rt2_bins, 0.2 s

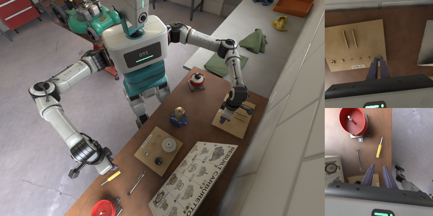R 545 -360 141, 0 0 -100, -96 -27 0, 32. L 568 283 56, 0 0 -100, 55 -84 0, 9. Base. Camera 782 -146 864, -49 16 -86, 42 90 -7

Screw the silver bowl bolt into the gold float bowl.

0 128 128 128 128 128 128 192 115 109 148 128 128 138 242 128 128 128
